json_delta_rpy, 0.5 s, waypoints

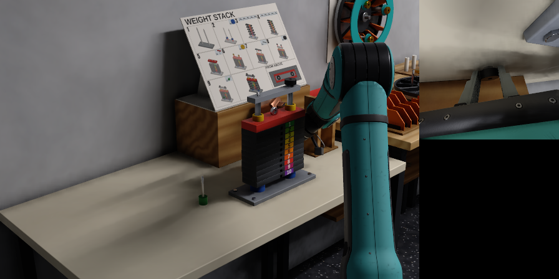R 783 -418 17, 57 42 -71, -59 81 1, 32. Camera -451 761 719, 74 -57 -35, -61 -79 -3

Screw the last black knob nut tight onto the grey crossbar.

{"arm": {"position": {"x": -2.6, "y": 2.8, "z": 54.1}, "rotation": {"roll": -1.8, "pitch": 1.8, "yaw": 2.5}, "grip": 0.01}}
